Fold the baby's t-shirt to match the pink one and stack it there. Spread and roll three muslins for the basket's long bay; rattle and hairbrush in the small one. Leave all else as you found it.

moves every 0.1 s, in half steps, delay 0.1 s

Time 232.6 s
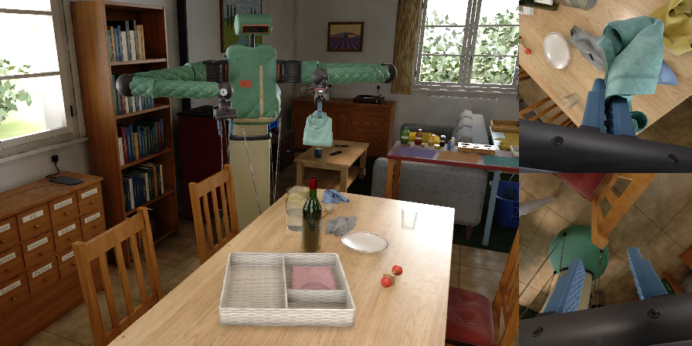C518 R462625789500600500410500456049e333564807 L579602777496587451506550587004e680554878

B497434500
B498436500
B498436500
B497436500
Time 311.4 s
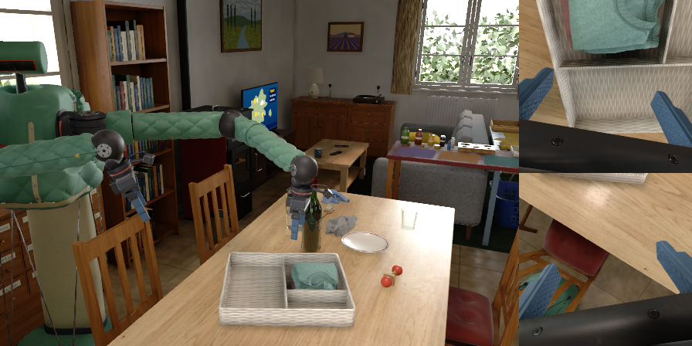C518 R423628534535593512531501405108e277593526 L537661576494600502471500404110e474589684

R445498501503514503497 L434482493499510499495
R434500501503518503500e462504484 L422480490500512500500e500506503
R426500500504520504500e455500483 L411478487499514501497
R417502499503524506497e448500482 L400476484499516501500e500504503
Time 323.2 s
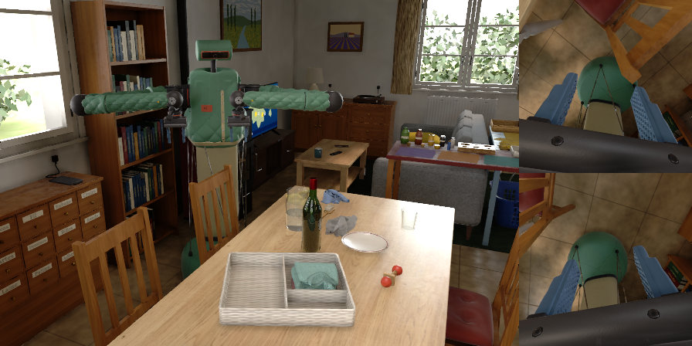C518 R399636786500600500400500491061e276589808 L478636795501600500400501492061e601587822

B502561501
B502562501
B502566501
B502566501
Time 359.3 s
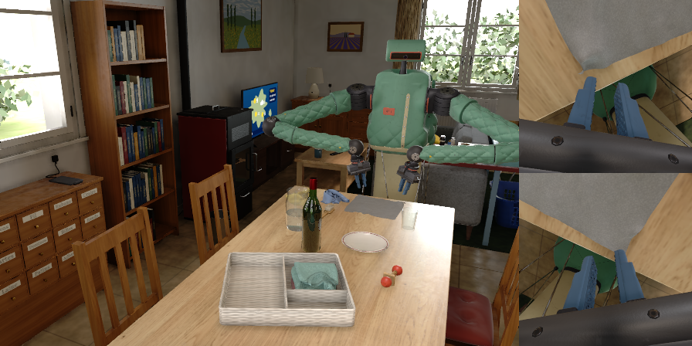C518 R642697792522597497404521483022e524627859 L688697770483597515452478585022e815626723

R510496501499468507500 L494496508492532497500
R510496501497466508500 L493496510492534497500
R510496501497466508503 L492496508493534496500
R510498501497468508500 L493498507493534496503
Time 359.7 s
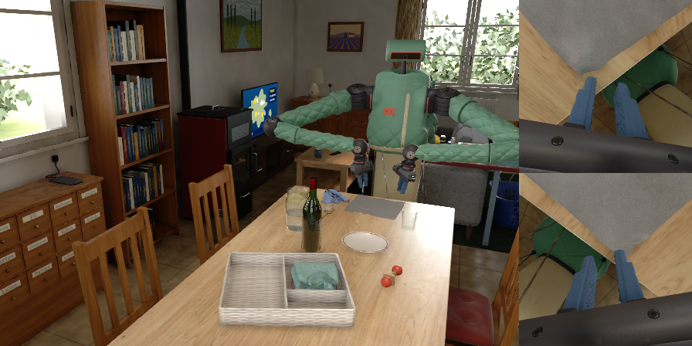C518 R644697792517598500410516459022e526626852 L687697772488598513474484595022e808625720

R510498501497468508500e511488460 L494500508492532497500e463488483
R508498500497466508500 L493498510492532497504
R510498499497466508500 L492498508492532497500
R510500499497466508500 L492500508492534497500
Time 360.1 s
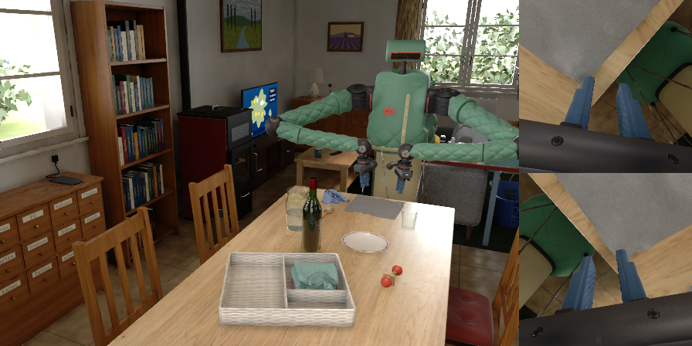C518 R646697792510599501424509435025e528624845 L685697773494599509501491600026e800622716

R508500500497468508500 L493500507492534497500
R510502501497468508503 L493500507493532499500
R508500500497472506500 L493500507494528497500
R508500500497476506500 L494500506494524497500
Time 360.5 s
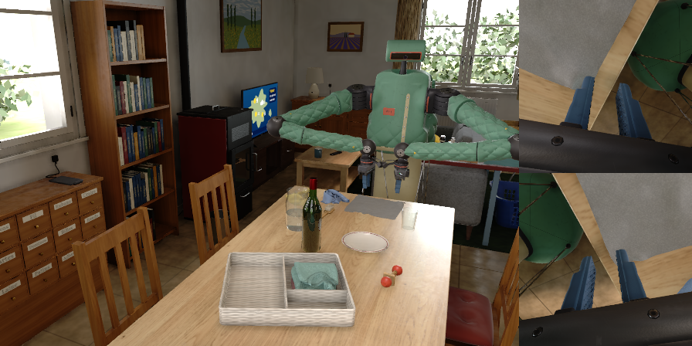C518 R647698791504600501442503419027e531623838 L683697774497600504525497597026e793621714

R506500500499480504500 L494500506494520497500
R504500501499484504500 L497500506496516499503
R504498501500490503500 L499498504497510500500
R504498501499494501500 L500498503497506500500
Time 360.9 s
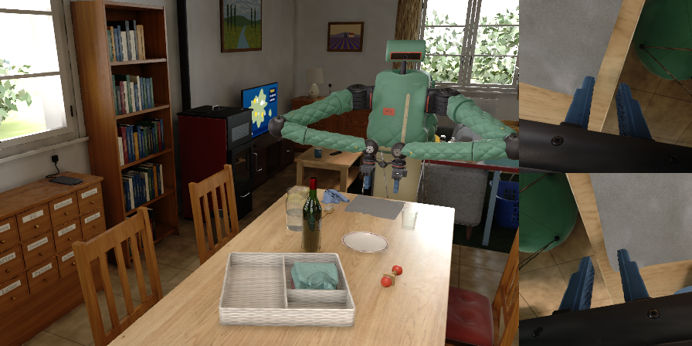C518 R648698791500600500455500411028e532622834 L681698775500600501540499592026e788620712

hold
R500498503500500500500
hold
R501498501
hold
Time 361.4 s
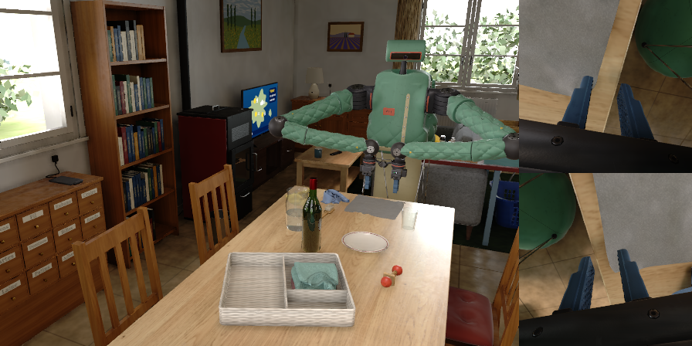C518 R649698791500600500457500409028e533622833 L681698776500600500543500591029e787620712

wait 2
R501508501 L500508497500502500500
R503518500499502501500 L500518494499504501500
R503522497499504501500e504510496 L500522494e501504501
R503522497496504501500e504508496 L501522496499502501500
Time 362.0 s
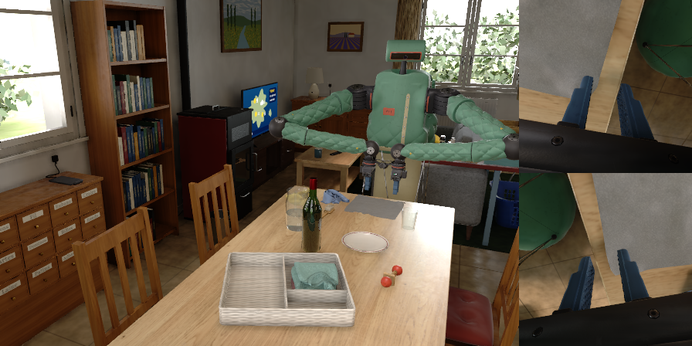C518 R649700791500600500457500410028e533624833 L681700775500600499544501590029e787621713

R501522499496504501500 L500522494499504501500
R501522499 L501522496496504501500
R501520499499504501500 L500520494496504501500
R503520500 L501522496
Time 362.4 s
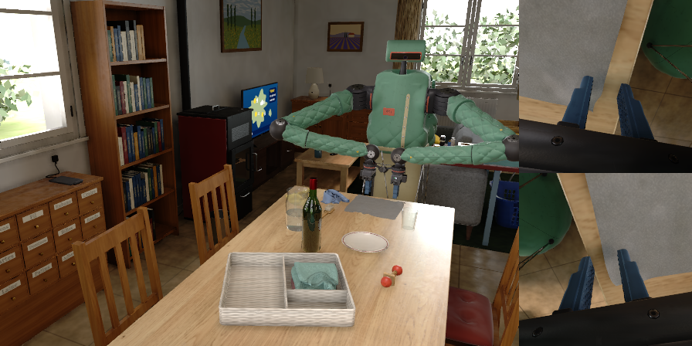C518 R649705790499600498455498411028e534626832 L681705773499600499546502589029e787622713

R503516500499502501500 L500516497
R503512500 L500510500
R501508501 L500508503
R501506501500500500497 L500508503500500500496
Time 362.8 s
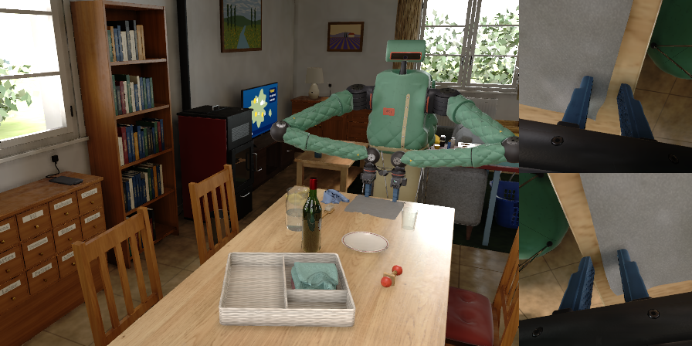C518 R649709789498600497453496412028e535629832 L681709772498600497547503588029e788624713

R500504500 L500502500
R499500499500500500493 L500500497499500501493
R499498499 L499500499
R500498497500500500496 L499500499500500500496
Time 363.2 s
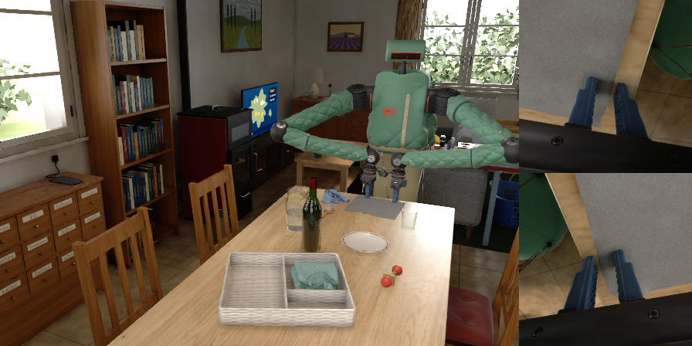C518 R649710789498600497453497412021e535629832 L681710772498600497547504588021e788625714

R500498497 L499500496
R499498499500500500496 L499500496500500500496
R499498499
R499498499499500499496 L499498499500500500495
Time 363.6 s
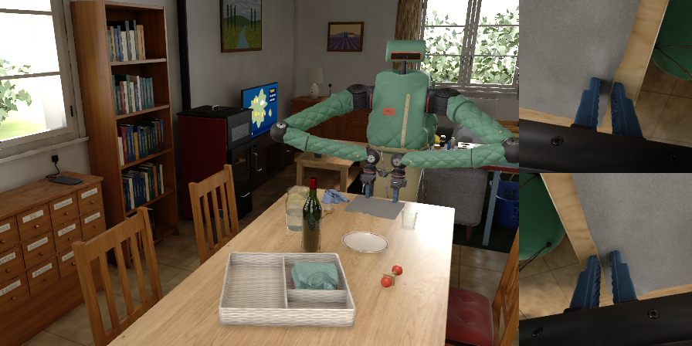C518 R649710788498600497453497412013e535629832 L681710771498600497547503588014e788625714

R499498499 L499498499
R499498499500500500497 L499500499500500500497
R499498499 L500500497
R499500499 L499500496
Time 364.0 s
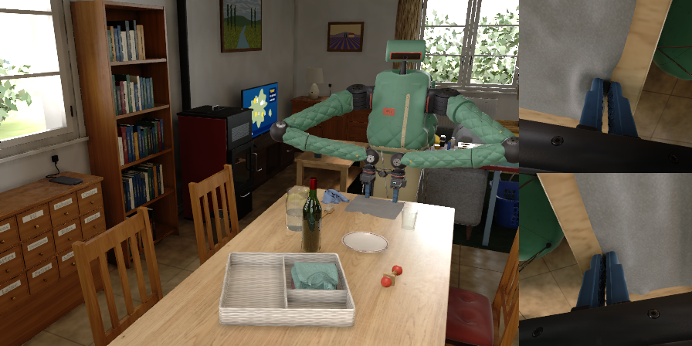C518 R649710788499600497453497412003e535629833 L680710771498600497547503588007e788625714

R499500499
R500498497 L499500499
R499498499
L500498500
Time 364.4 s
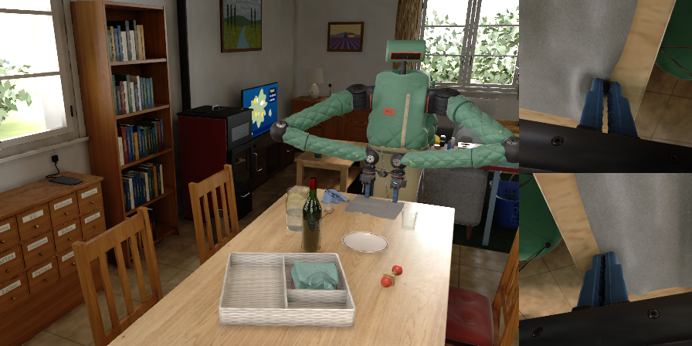C518 R648710787498600497453497412003e535628832 L680710770498600497547503588007e788624713

hold
hold
R500494500504500499500 L500494500503500497500
R500488500507500496500 L500488500507500496500
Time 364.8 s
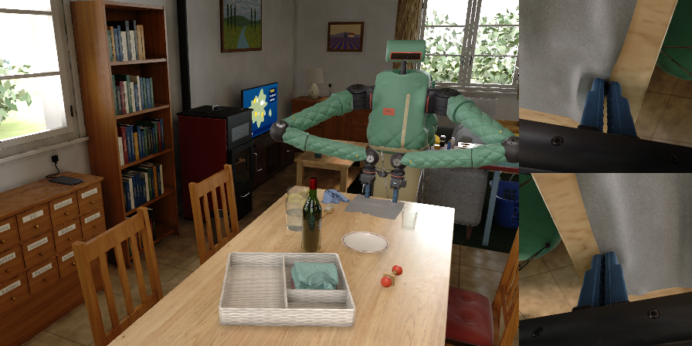C518 R648710787498600497453497412003e535628833 L680710770498600497547503588006e788624713

R500484497508500494500 L499484499510500496495
R500484497511500494500 L499484499511500494500
R497482494517500492500 L499484496516500490500
R496482493520500489500 L496484493520500489500e492484494
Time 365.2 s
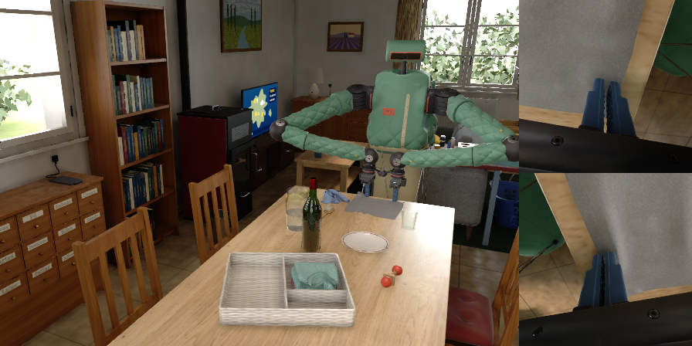C518 R648708786502600504453504412002e534626833 L679708769502600504547496588000e787622713

R496484493520500489500 L494484492521500490500e492484494
R499490496 L497488494e494490497
R500496500 Le497500500
hold
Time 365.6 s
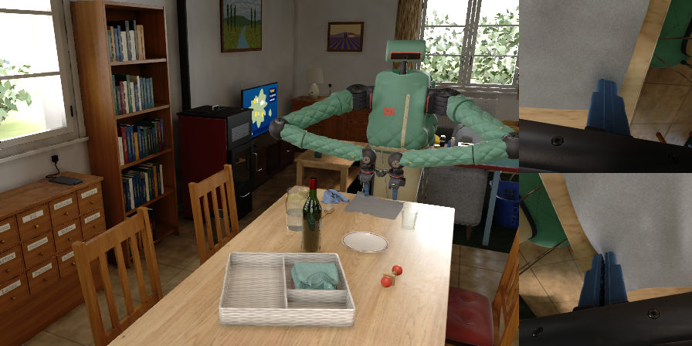C518 R647705785509598516454518413002e534625833 L678705767508598516546482587000e786619712

hold
R501496501 L503500506494500503510
L504504510489500506515
L507504513487500507500
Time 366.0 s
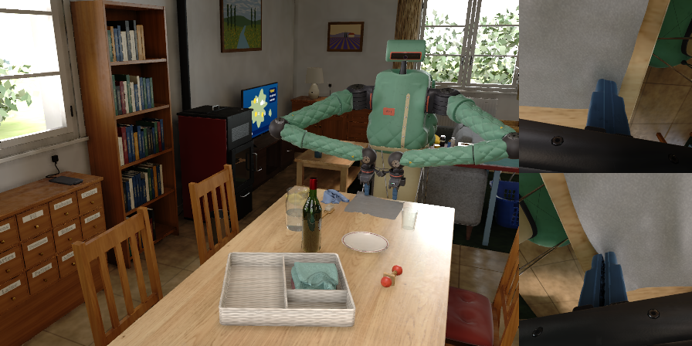C518 R647705785509598516454518413002e534624833 L679705768507599515546483587000e787619712

L507504513487500507515
L507504513484500507500
L506504514484500507508
L506504514487500507500
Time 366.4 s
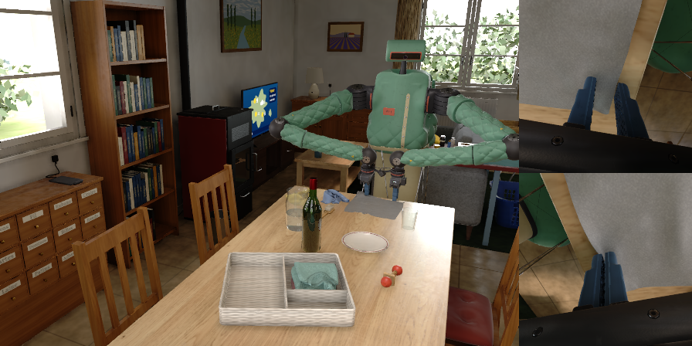C518 R647705785509598516454518413002e534624833 L680707770502600505547495588022e787621713

L507504513489500506500
L504506507492500503500
L501508504
L500508503
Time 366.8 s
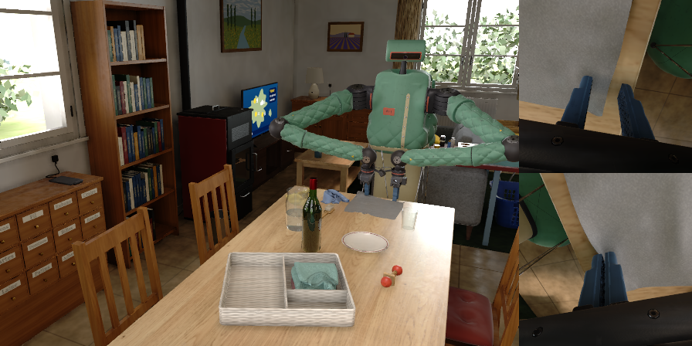C518 R647705785509598516454518413002e534624833 L681708772498600497547504588030e787623713

L501508501
L501508501
L501506501500500500496
L500502500
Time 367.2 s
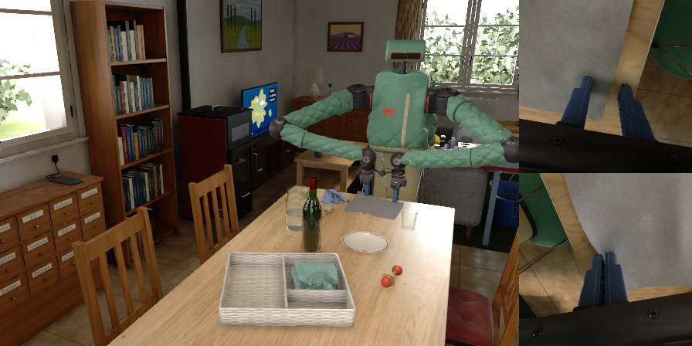C518 R647705785509598516454518413002e534624833 L681710772498600496547504588030e787625713

L500502500499500501492
L497502497
L499502496499500501496
hold
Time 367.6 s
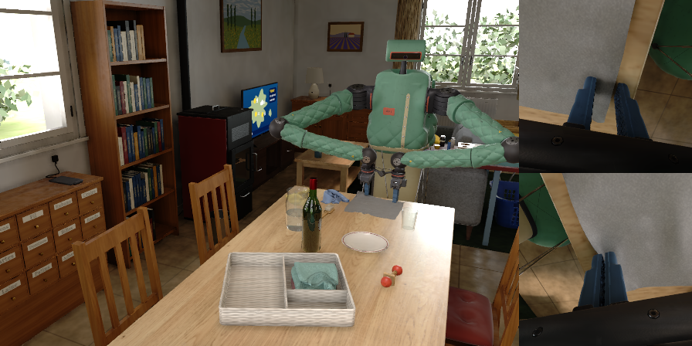C518 R647705785509598516454518413002e534624833 L681710772498600496547504588023e787625713

L499502496499500501496
hold
L499502496497500500494
L497502494
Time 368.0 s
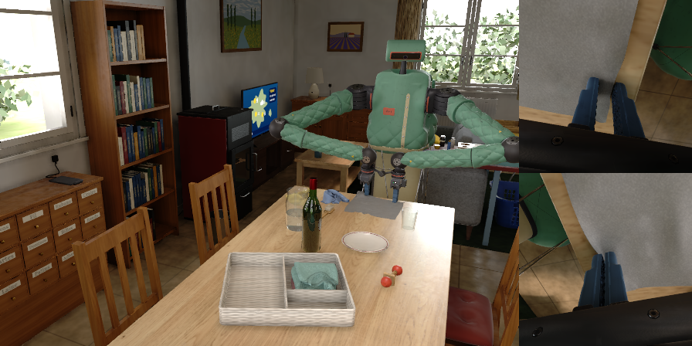C518 R647705785509598516454518413002e534624833 L681710772498600497547504588017e787625714

L497502497500500500497e494494497
hold
L501502499500500500497
L501500499
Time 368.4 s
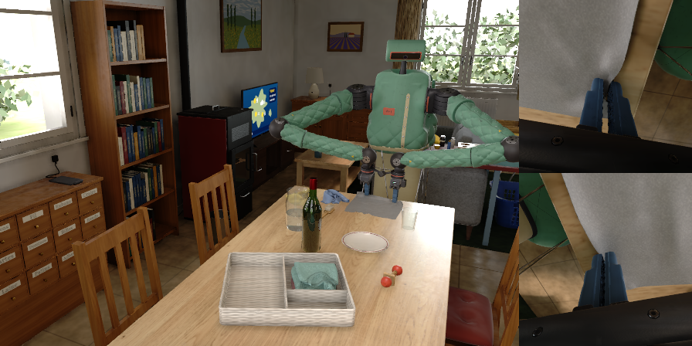C518 R647705784509598516454518413002e534624833 L680710771498600496547505588007e787623713

hold
L500502500
L499502499
hold
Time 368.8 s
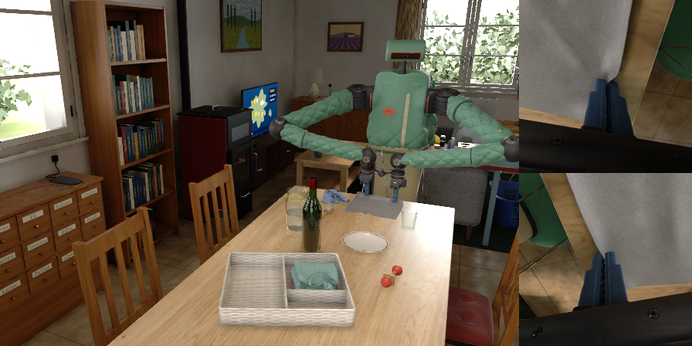C518 R647705785509598516454518413002e534624833 L680710770498600496547505588002e787623713

L500500500499500501500
hold
hold
hold
L503494500504500496500
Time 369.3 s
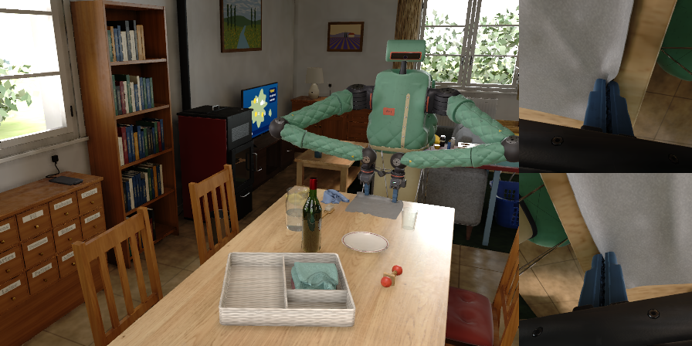C518 R647705785509598516454518413002e534624833 L680710770497600495547505588002e787623713

L501488499510500493500
L499484499513500493500
L499484499513500493500
R500496500503500497500 L497482494517500492500
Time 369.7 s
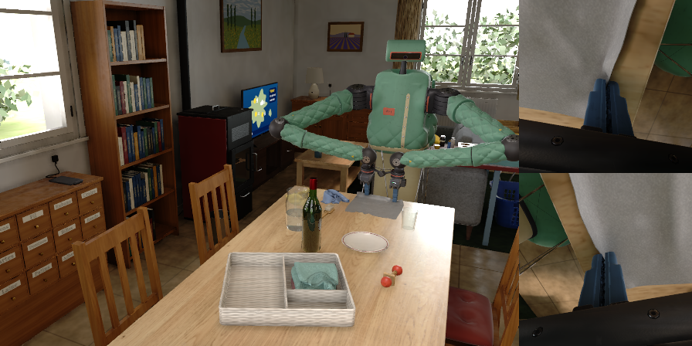C518 R647705784509598516454518413002e534624833 L680709770501600501547498588002e787622713

R499494499506500497500 L494482492520500489500
R499494499508500497500 L494480492523500489500
R499494499508500497500 L493482490523500489500
R496494493516500493500 L494486486525500486500
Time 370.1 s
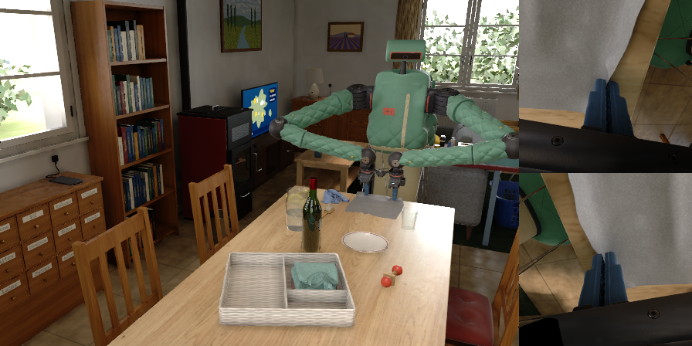C518 R647704784510598520454522414002e534624833 L678705768508598515547483587002e786619712

R492492486524500487500 L493490484527500484500
R490492484528500483500 L492492483528500486500
R490492484530500484500 L490492484530500484500e475508497
R492494483530500484500 L490494484530500484500e472510497
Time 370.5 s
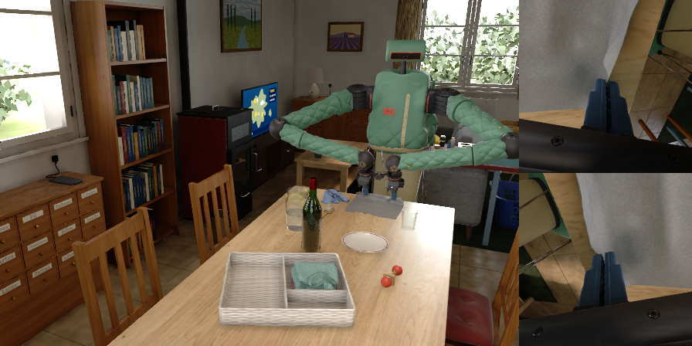C518 R645703782517593532456536418002e534625832 L677703765517593531544464582002e783620711

R493500482528500483500 L490500484530500484500
R492504483527500484500 L492504483528500486500
R492504483528500486500 L492504483527500484500
R494504486524500487500e520520477 L494506486525500486500
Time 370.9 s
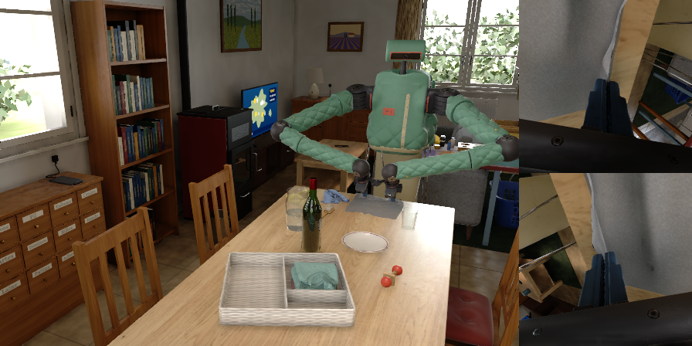C518 R643703777529580553463560429002e536628830 L674703760528580553538440570002e778623711

R497508492521500490500e518518479 L496508490520500489500
R496508493518500490500 L496508493518500490500
R497508494518500490500 L496508493518500490500
R496508493518500490500 L497508494518500490500
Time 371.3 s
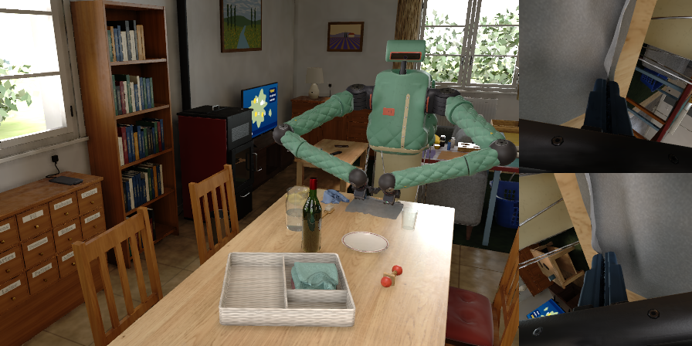C518 R641705774535567566469574441002e539632827 L673705758535567566532425559002e773627712

R497508494518500490500 L497506494518500490500
R499504496511500494500 L499504496
hold
hold
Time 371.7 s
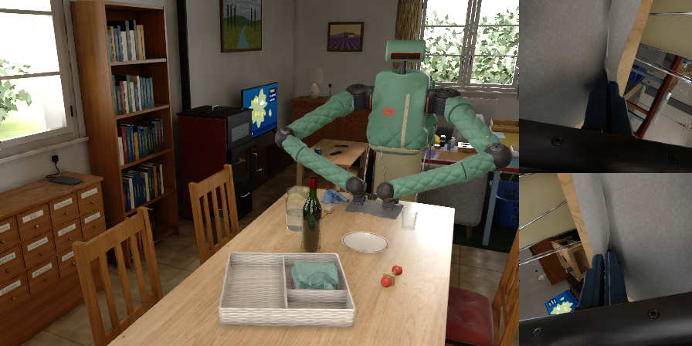C518 R640707773539556573474583450002e542636825 L672707756539556573527417549002e770632713

hold
hold
R501498501500500500506 L501496501500500500505
R501496504499500501508 L501496501497500500508
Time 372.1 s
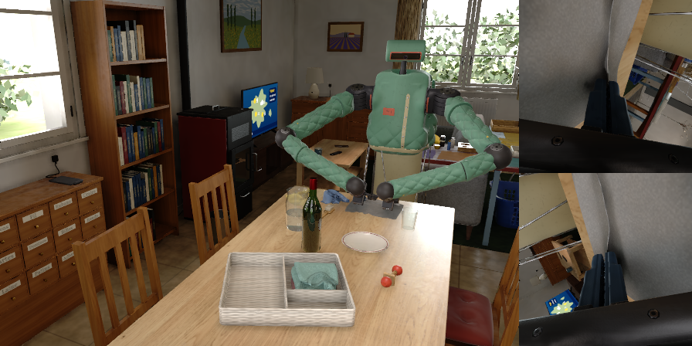C518 R641707773539556573474583450002e542636825 L672707756539556573527417550002e770632713

R503496506497500503500 L501496504e492492497
R503496506496500501504 L503496506497500503504e493496499
R504494504 L503494506497500503500
R503494503497500503500 L503496503496500501500
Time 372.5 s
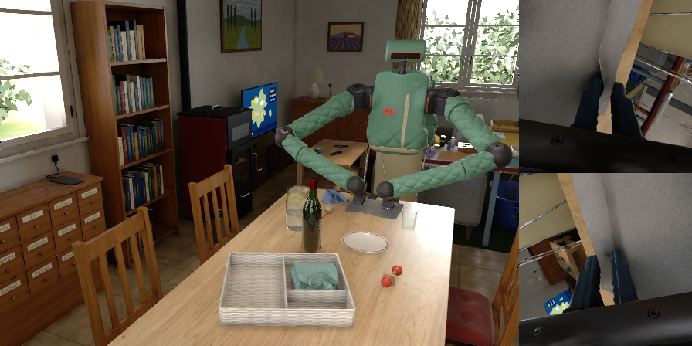C518 R641707773539558572473582449014e541635826 L672707757539557572527418551014e770630713

R500496500496500504500 L501496499494500503500
R497496497493500504504 L499496496493500504504
R497496494492500503500 L497496494493500504500
R497496494490500504504 L499496496492500503504
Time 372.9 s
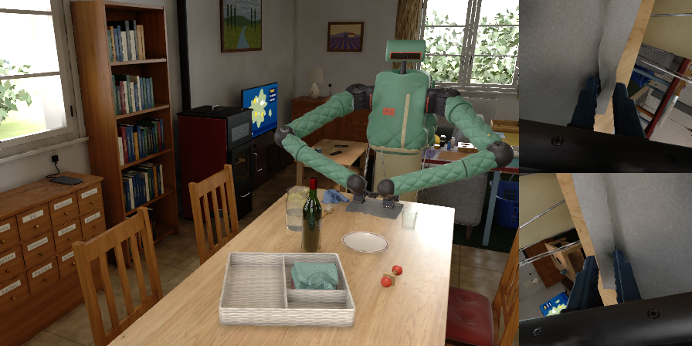C518 R641706773537561570471579446018e541634826 L672706756537561570529421554018e771629712

R499494496487500507500 L499494496489500506500
R499492496486500508504 L497492494484500510504
R497492494483500508500 L497492494483500508500
R497492494482500510508e496480496 L497492494483500508508
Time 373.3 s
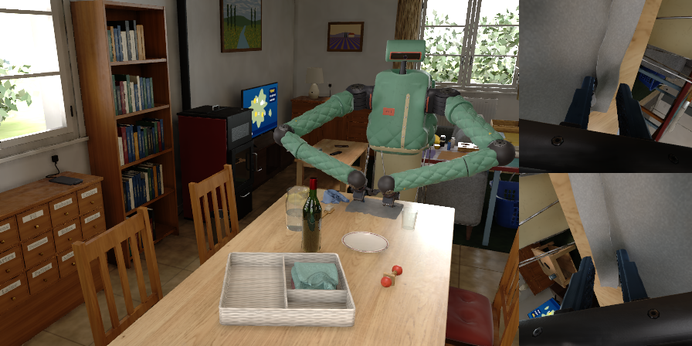C518 R640706772534568564468573440026e540632826 L672706755534568564533427560026e772627712

R500490500479500513500e493478499 L499488501479500513500
R504488507476500513508e490478504 L503488506475500514508
R506486508472500514500 L507488510472500514500
R504484507472500514508 L504484510472500514508
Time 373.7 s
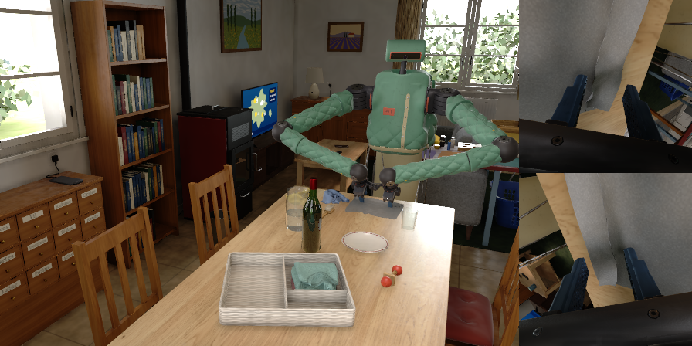C518 R640704772528580553462560430042e537627828 L671704754528580553538440571042e776622711

R506486508472500514500 L506484508473500516500e516472496
R504488510473500516504 L506488508473500516504e514476497
R504494510472500517500 L504494507470500516500
R506500508470500516504 L504502510470500516504
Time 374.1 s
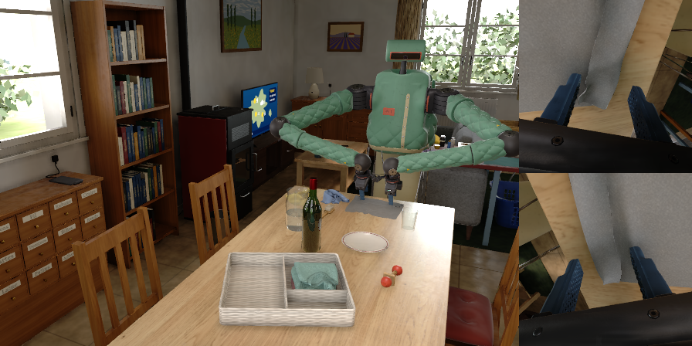C518 R640702773520591537457542420054e534622830 L672702756520591537543458580054e780616710

R506504508470500516500 L507504510470500516500
R504504510470500516504 L507504510470500516504
R506504511469500517500e499496499 L506502508469500517500
R506502508470500516500 L503502508470500516500
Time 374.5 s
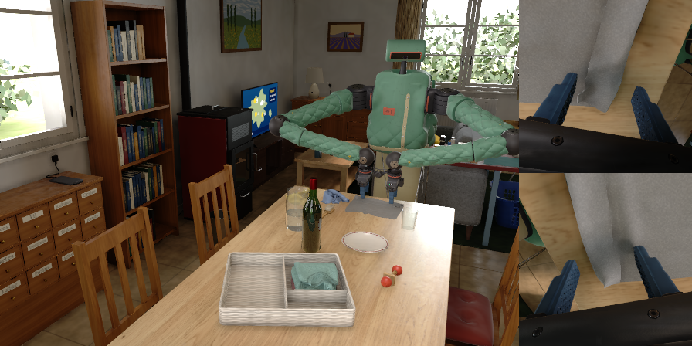C518 R641702774509598517454519413062e533621832 L673702758509598517546481587062e784615711

R504498504482500510500 L503500506482500510500
L501498504
hold
hold
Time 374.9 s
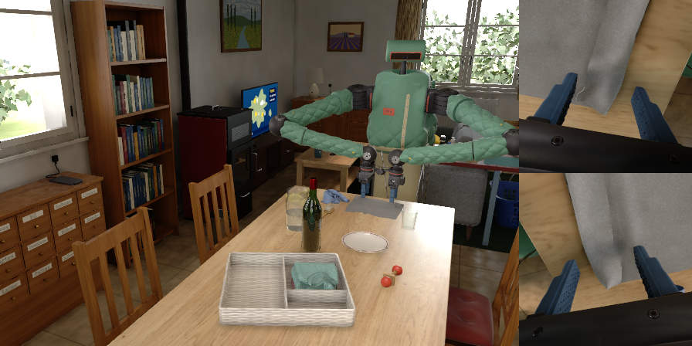C518 R642703776500600500453499412062e533620831 L674703759500600500547500588062e785615711

R504502507499500501492 L503500506499500501492
R507504513496500501484 L506504511496500501484
R507504516496500501500 L508506514496500501500e497502500
R506504514496500501479 L508506514496500501483
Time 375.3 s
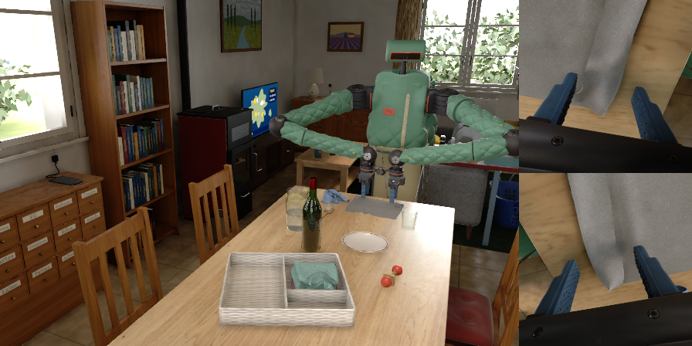C518 R643704777499600498453498412059e533621831 L674704760499600498547502588055e785616711

R507506513497500503500 L507506513496500501500
R507508513497500503492 L507506513497500503492
R507506513496500501500 L506504511496500504500
R506504511494500503500 L507506513
